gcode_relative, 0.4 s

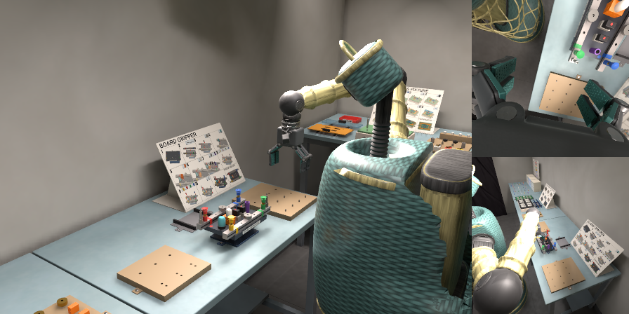R 420 -226 226, 0 1 -100, 100 -4 -1, 112. Base. Camera -265 1153 783, 52 -79 -32, -83 -55 0

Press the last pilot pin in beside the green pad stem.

M2
